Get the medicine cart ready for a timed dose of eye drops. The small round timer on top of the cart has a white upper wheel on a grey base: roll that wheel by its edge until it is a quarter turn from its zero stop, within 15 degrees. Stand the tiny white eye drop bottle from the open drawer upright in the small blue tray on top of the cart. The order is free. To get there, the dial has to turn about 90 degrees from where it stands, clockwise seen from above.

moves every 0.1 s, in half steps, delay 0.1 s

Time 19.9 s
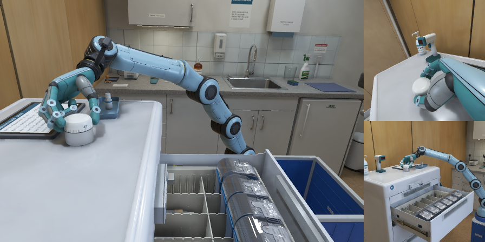C523 R446555384541564435420491441054t521520648i530592649m509592649r489549570l475548563e527566500

hold
hold
R498522497503504498500r500501498l500501499
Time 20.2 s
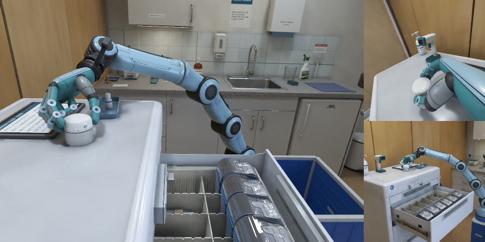C523 R446555384541564435420491441054t521520648i530592649m509592649r488549568l474549562e527566500

R501522497503514498500
R502524499503526498500
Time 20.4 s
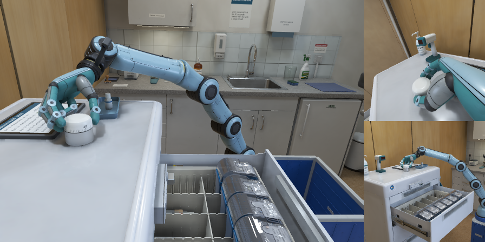C523 R446555384541564435420491441054t521520648i530592649m509592649r488550568l474549561e527566500

R504524500503536498500
R506524499503544498500
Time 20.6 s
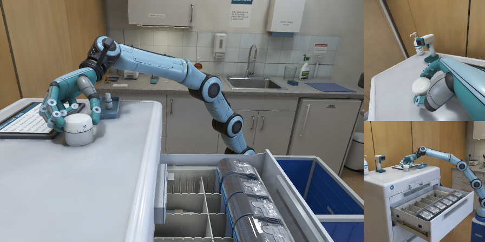C523 R446555384537564432416491446054t522520648i530591649m509592649r488550567l474550561e531563502

R506524499503548498500
R506526499503552498500
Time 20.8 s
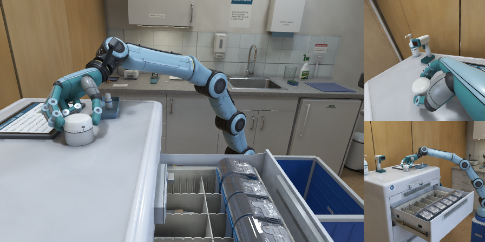C523 R446555385529563428411491456054t522520648i530591649m509592649r488550567l474550561e537559504

R508526498503552498500
R507526496503552498500
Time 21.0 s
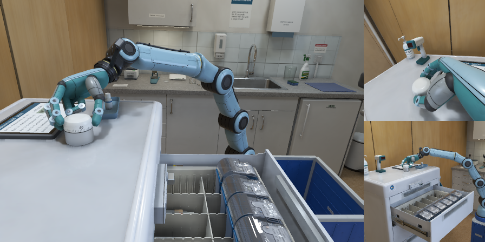C523 R446555385519563425405491469054t522520648i530591649m509592649r488550567l474550561e543556506

R507526496503552498500
R506528494502552496500
